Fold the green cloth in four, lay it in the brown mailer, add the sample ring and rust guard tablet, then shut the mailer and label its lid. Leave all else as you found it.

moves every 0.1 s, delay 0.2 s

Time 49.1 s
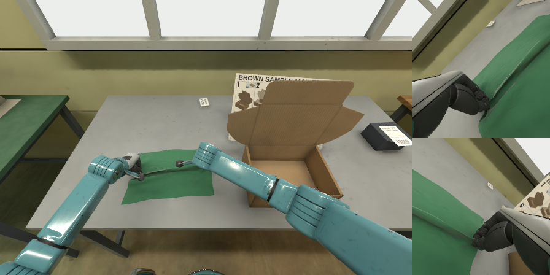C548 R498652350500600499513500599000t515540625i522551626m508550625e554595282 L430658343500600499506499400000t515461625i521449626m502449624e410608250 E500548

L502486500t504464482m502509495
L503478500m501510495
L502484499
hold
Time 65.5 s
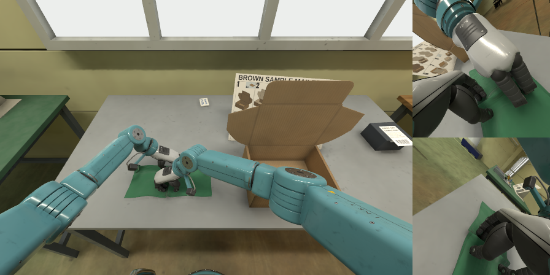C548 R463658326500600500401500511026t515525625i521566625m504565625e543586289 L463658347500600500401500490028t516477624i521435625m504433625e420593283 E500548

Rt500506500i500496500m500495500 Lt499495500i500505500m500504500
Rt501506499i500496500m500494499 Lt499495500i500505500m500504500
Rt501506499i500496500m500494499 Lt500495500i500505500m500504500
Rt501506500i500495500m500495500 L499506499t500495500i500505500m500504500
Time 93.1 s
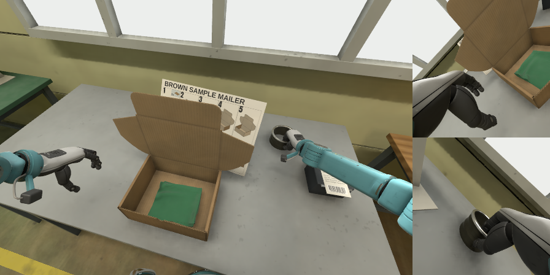C548 R585653375502594534507466594000t515538624i521552626m503554625e602583274 L412613314500600500466500406061t515491625i521416625m504416625e375582227 E500548

R496452493500499500500 L487450501505501502500
R492452485498494499500 L484447500507500502500
R489455476496489498500 L482447499507497500500
R485459468494485497500 L480448497508492498500
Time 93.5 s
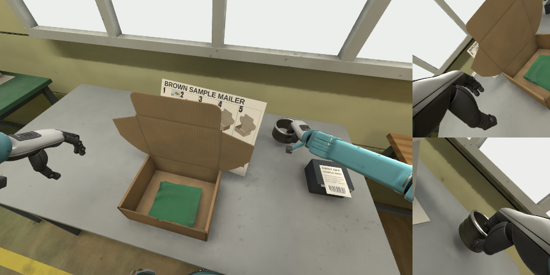C548 R584637373502594533506467594000t514538624i521551625m503554625e610575273 L408595315497600507464506407061t515491625i521416625m504416625e371576229 E500548

R482460463494483497500 L479449496510488496500
R481461461493483498500 L478452496511486495500
R481460461493483498500 L478454496510487495500
R481459463493483497500 L478456497509496495500
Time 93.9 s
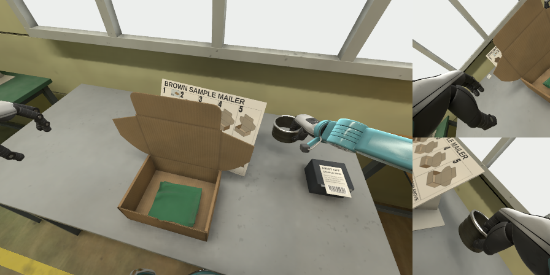C548 R578621359500597524485476596000t514538624i521551625m502554625e620561267 L399573314499598520476519405061t515491625i521416625m504416625e370574230 E500548

R481459465493482497500 L479459498507505495500
R480457467493482498500 L483468499505510496500
R480455468494482498500 L488478499504509498500
R481453469498484500500 L494489500502505499500
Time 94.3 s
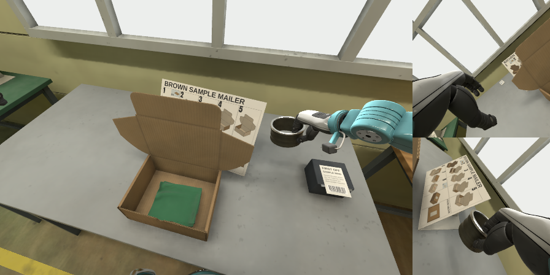C548 R570606343500599513462488592000t514538624i521551625m502554625e626551261 L391555314506595531481532407061t515491625i521416625m504416625e369572232 E500548

R481452471502485502500 L498497500
R482450473504485503500
R482449476504485503500e504484490 L500501500500500500500
R481449478504485503500
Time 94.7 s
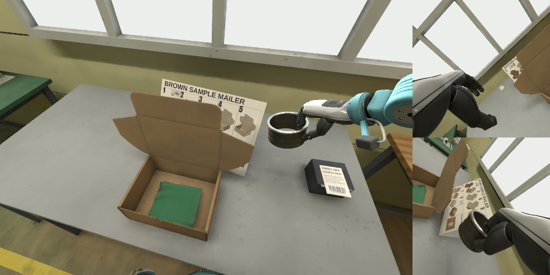C548 R562587330498599511442490581000t514538624i521551625m502554625e629544256 L389551314509594533475534409061t515491625i521416625m504416625e368570233 E500548

R478451478504484504500 L499500500
R476459477504483504500
R473471476504482503500
R467490476500482500500
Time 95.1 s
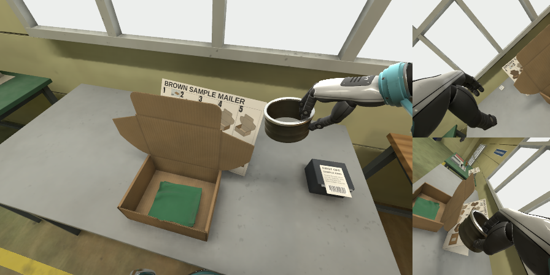C548 R554568321492599514426484566000t514538624i521551625m502554625e630538253 L389551314509594533475534409061t515491625i521416625m504416625e368570233 E500548

R463508476496483496500
R463525478494486495500
R466536479495487495500
R468541480495488495500
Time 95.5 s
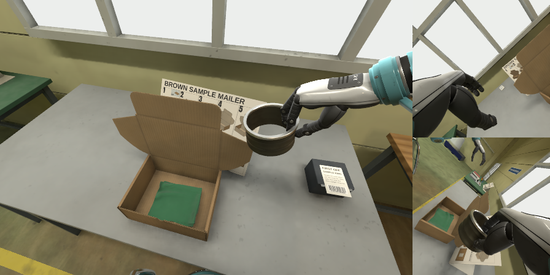C548 R540567311492599510412488546000t514538624i521551625m502554625e628537259 L389551314509594533475534409061t515491625i521416625m504416625e368570233 E500548

R469540482495489496500e483511529
R474533486496491497500
R481523489498493498500
R491512493t506532485m502487493
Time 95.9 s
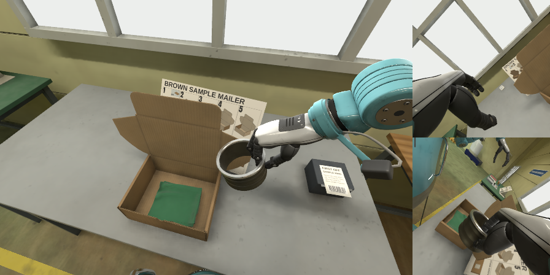C548 R528584303498600501405498531000t514538624i521551625m502555625e621542272 L389551314509594533475534409061t515491625i521416625m504416625e368570233 E500548

R497503497500499500500
hold
R500498500500500501500
hold
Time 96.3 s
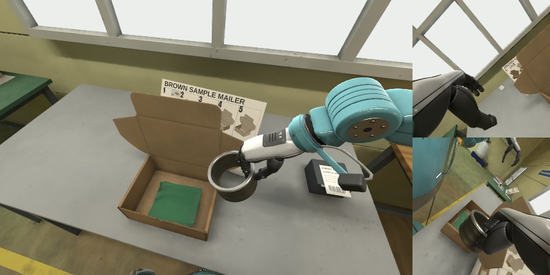C548 R524589300501600500404501527000t514538624i521551625m502554625e617544278 L389551314509594533475534409061t515491625i521416625m504416625e368570233 E500548

hold
B500501498
R500498500 B499504493
B497509485
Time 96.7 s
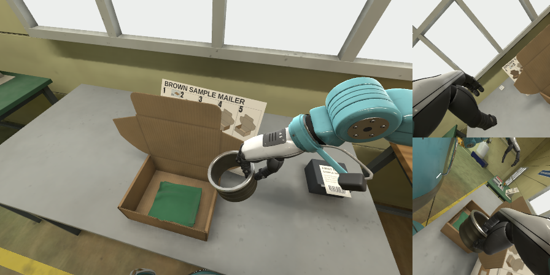C548 R524589300501600500404501527000t514538624i521551625m501554625e617544278 L389551314509594533475534409061t515491625i521416625m504416625e368570233 E500548

B496514476
B495519468
B493523461
B492527454
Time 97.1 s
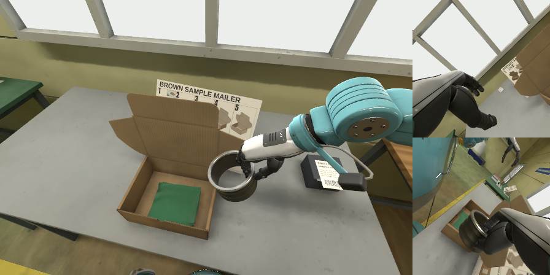C548 R524589300500600500404501527000t514538624i521551625m501554625e617544279 L389551314509594533475534409061t515491625i521416625m504416625e369570232 E500548

B492531447
B491535441
R499498501500500501500 B491538436
B490540431
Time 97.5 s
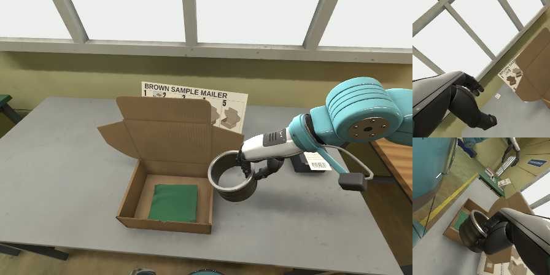C548 R524589300500600500404500527000t514538624i521551625m501554625e617544281 L389551314509594533475534409061t515491625i521416625m504416625e370570231 E500548

B490543427
Rt506532484m504487492 B489545423
B489547420
B489548419
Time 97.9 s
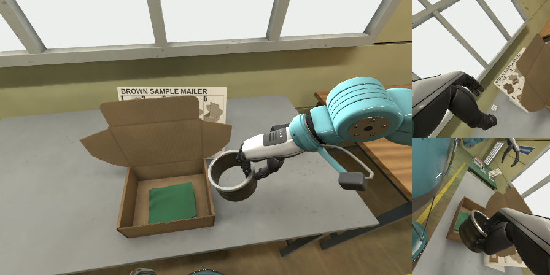C548 R524589301500600500404500527000t514538624i521551625m502554625e618544282 L389551314509594533475534409061t515491625i521416625m504416625e370570230 E500548

Rm497490494 B489548418
B489548417
B488548418
Rt507532484m498488493 B488547420
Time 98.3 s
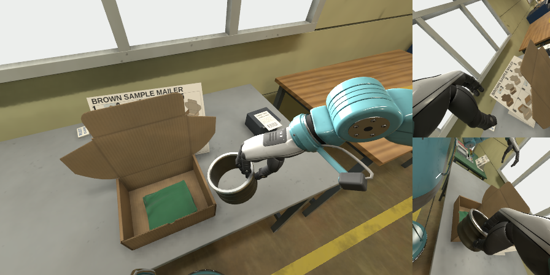C548 R524589301500600500404500527000t514538624i521551625m507555625e618544282 L389551314509594533475534409061t515491625i521416625m504416625e371570230 E500548

B489546422
B490544424
Rt508532484m502487493 B490542428
B490539433
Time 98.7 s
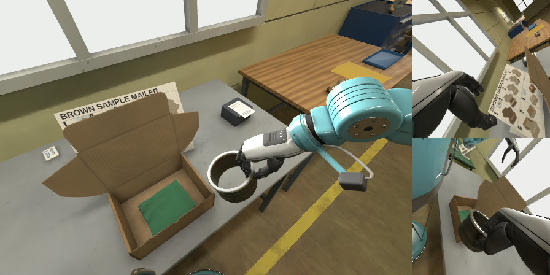C548 R524589301500600500404500527000t513538624i521551625m503555625e618544282 L389551314509594533475534409061t515491625i521416625m504416625e370570231 E500548

B491536438
B492533444
B492530450
B493525457
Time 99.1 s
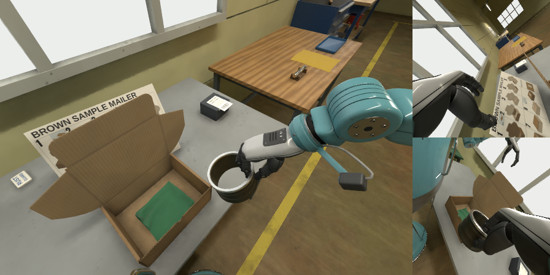C548 R524589301500600500404500527000t514538624i521551625m505555625e618544281 L389551314509594533475534409061t515491625i521416625m504416625e370570231 E500548

B494521464
B495516472
B496512480
B498507488
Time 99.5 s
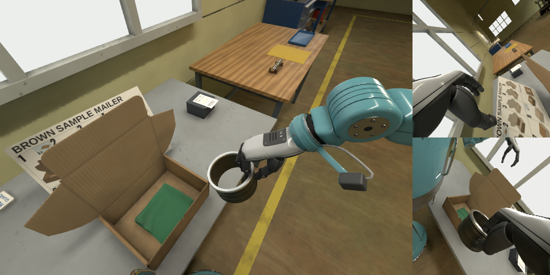C548 R524589301500600500404500527000t514538624i521551625m505555625e618544279 L389551314509594533475534409061t515491625i521416625m504416625e369570232 E500548

hold
hold
hold
hold
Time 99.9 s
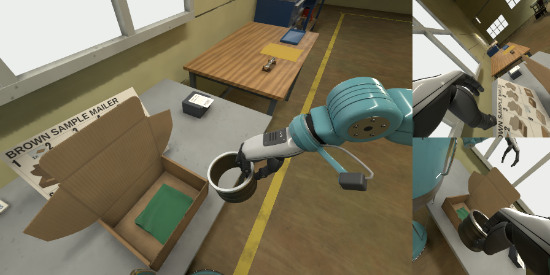C548 R524589301500600500404500527000t514538624i521551625m505555625e617544277 L389552314509594533475534409061t515491625i521416625m504416625e368570233 E500548

hold
Rt509532484
hold
hold
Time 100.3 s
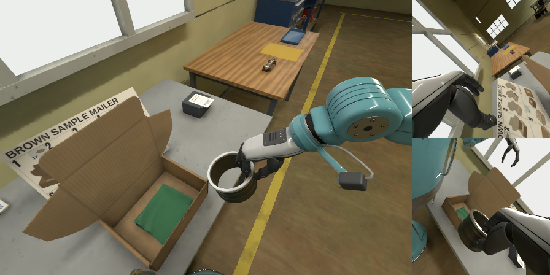C548 R524589301500600500404500527000t514538624i521551625m505555625e617544277 L389552314509594533475534409061t515491625i521416625m504416625e368570233 E500548

hold
R486505500500497503500
R471513501500493506500
R459520503500490508500
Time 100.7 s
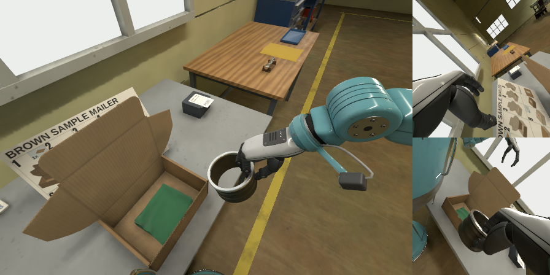C548 R524589301500600500404500527000t515538624i521551625m505554625e617544277 L389551314509594533475534409061t515491625i521416625m504416625e368570233 E500548

R453523503500489509500
R451524503500488510500
R450524503501487510500
R450523505501486510500e460522520
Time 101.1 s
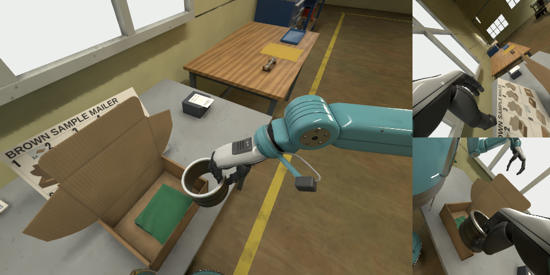C548 R506598302490599498401490513000t515538624i521551626m505554625e608552286 L389552314509594533475534409061t515491625i521416625m504416625e368570233 E500548

R450523505501486509500
R453522506500485509500
R456520505500483509500
R462517505500482509500
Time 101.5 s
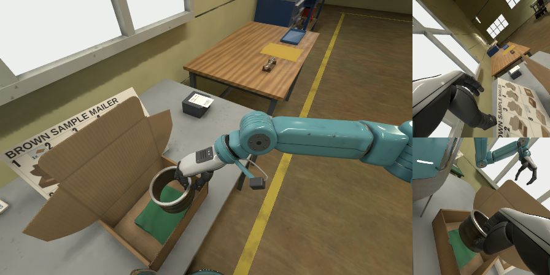C548 R485609304479598495402479493000t515538624i521551626m505554625e591562295 L389551314509594533475534409061t515491625i521416625m504416625e368570233 E500548

R469514504501483509500
R477510502500486508500
R484506501500490506500
R492502500500494503500
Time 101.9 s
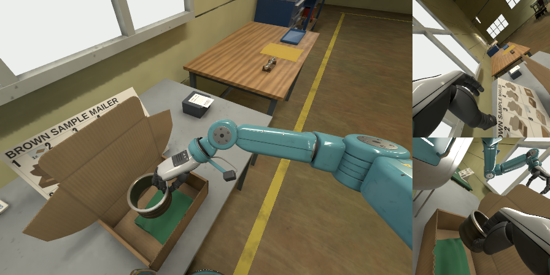C548 R470616305471595489410469470000t515538624i521551626m505554625e574572297 L389551314509594533475534409061t515491625i521416625m504416625e368570233 E500548

hold
R500498500500500501500
hold
hold
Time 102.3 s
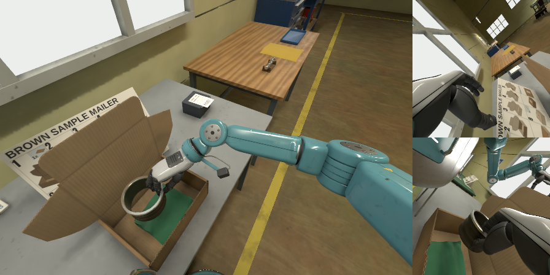C548 R467618305469594487413466463000t515538624i521551626m505554625e567576296 L389551314509594533475534409061t515491625i521416625m504416625e368570233 E500548

R500512500
R500528500
R501542500
R501547500e488520488
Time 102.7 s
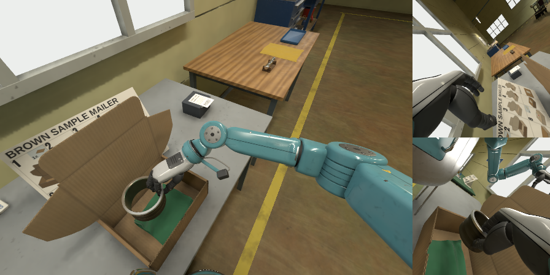C548 R467621306468594487413466464000t516538624i521551626m505554625e567576296 L389551314509594533475534409061t515491625i521416625m504416625e368570233 E500548

R500549500e485520487
R500546499m500489494e483519487
R500535499e486515489
R501521500e490510494
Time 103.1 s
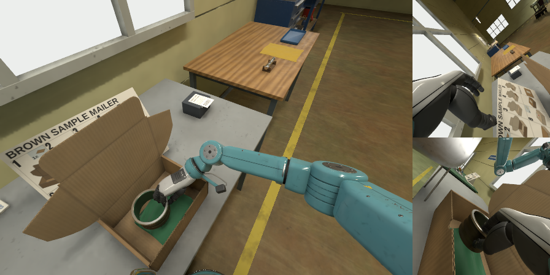C548 R467641306468594487413466464000t516538624i521551626m505554625e562585291 L389552314509594533475534409061t515491625i521416625m504416625e368570233 E500548

R501512500
R500508500
hold
hold
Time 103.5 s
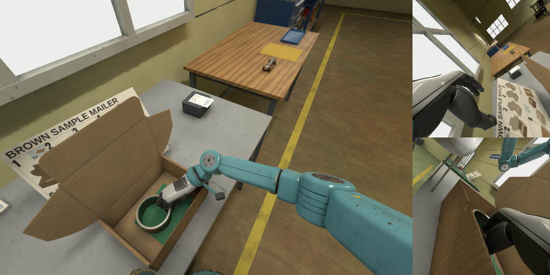C548 R467651305468594487414465464000t516538624i521551626m505554625e558590287 L389552314509594533475534409061t515491625i521416625m504416625e368570233 E500548

R501499500
hold
hold
hold
